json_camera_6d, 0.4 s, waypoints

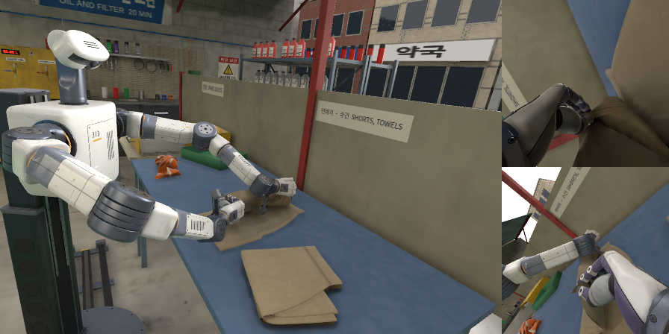R -85 114 1038, -34 -27 90, 94 -3 34, 0, tips 15 33 123, 21 46 124, 5 47 126, -12 47 121, -27 49 109. L 163 101 1305, 11 0 99, -99 -12 11, 0, tips 16 -40 124, 21 -53 125, 4 -53 125, -12 -47 121, -28 -49 109. Base. Camera 580, 8 -95 -30
{"right": {"position": [-0.085, 0.114, 1.038], "rotation": [0.065, -0.963, -0.260, 0.939, -0.030, 0.343], "gripper": 0.000, "thumb": [0.015, 0.033, 0.123], "index": [0.021, 0.046, 0.124], "middle": [0.005, 0.047, 0.126], "ring": [-0.012, 0.047, 0.121], "little": [-0.027, 0.049, 0.109]}, "left": {"position": [0.163, 0.101, 1.305], "rotation": [-0.121, 0.993, 0.015, -0.986, -0.122, 0.114], "gripper": 0.000, "thumb": [0.016, -0.040, 0.124], "index": [0.021, -0.053, 0.125], "middle": [0.004, -0.053, 0.125], "ring": [-0.012, -0.047, 0.121], "little": [-0.028, -0.049, 0.109]}, "base": [0.000, 0.000, 0.000]}

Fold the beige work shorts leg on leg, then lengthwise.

{"right": {"position": [-0.074, 0.148, 1.021], "rotation": [0.056, -0.969, -0.239, 0.939, -0.030, 0.341], "gripper": 0.000, "thumb": [0.019, 0.065, 0.108], "index": [0.019, 0.027, 0.114], "middle": [0.005, 0.036, 0.119], "ring": [-0.012, 0.048, 0.121], "little": [-0.027, 0.049, 0.109]}, "left": {"position": [0.168, 0.121, 1.301], "rotation": [-0.122, 0.992, -0.023, -0.987, -0.119, 0.113], "gripper": 0.000, "thumb": [0.020, -0.075, 0.105], "index": [0.019, -0.032, 0.115], "middle": [0.005, -0.044, 0.120], "ring": [-0.012, -0.047, 0.121], "little": [-0.028, -0.049, 0.109]}, "base": [0.000, 0.000, 0.000]}
